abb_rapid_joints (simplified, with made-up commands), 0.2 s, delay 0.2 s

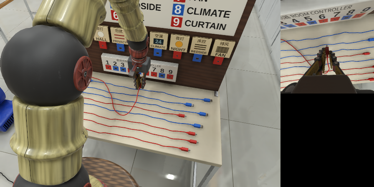R joints 5 30 26 92 1 25 3, 636 -53 119, 11 -1 -99, -16 -99 -1, 12. Torso joints 313. Camera -42 -175 820, 66 12 -74, 17 -99 -1
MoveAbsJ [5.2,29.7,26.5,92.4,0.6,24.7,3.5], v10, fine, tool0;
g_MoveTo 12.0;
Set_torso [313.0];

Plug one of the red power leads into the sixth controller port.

MoveAbsJ [5.3,37.4,23.9,83.1,2.4,28.2,-4.1], v200, fine, tool0;
g_MoveTo 0.0;
